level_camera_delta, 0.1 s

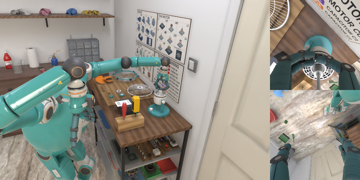R -177 442 554, 2 100 0, 15 0 99, 126, tips 0 -75 146, 12 74 147, -12 74 147. L 223 648 1320, -5 100 4, 89 6 -45, 3, tips 0 11 129, 12 -8 131, -12 -9 131. Base. Camera 821, 1 44 90, 100 -3 0

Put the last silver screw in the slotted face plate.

Ri500500500m500500500 L500501500500500500499t500499500i500499500m500501500 B500500500
